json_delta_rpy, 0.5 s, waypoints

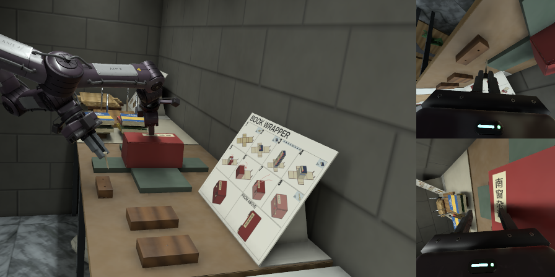R 670 120 149, 21 69 -69, -1 -70 -71, 60. L 480 -107 107, 61 -32 -72, 67 69 26, 10. Base. Camera 365 -1248 457, 35 90 -24, 93 -34 11

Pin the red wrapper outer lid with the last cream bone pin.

{"right": {"position": {"x": -0.2, "y": 0.5, "z": -1.9}, "rotation": {"roll": -0.1, "pitch": 0.2, "yaw": 0.0}, "grip": 0.55}, "left": {"position": {"x": 3.5, "y": 113.7, "z": -4.5}, "rotation": {"roll": 18.4, "pitch": -23.2, "yaw": -20.4}, "grip": 0.00}, "base": {"forward": 0.0, "left": 0.1, "turn_left": 0.0}}
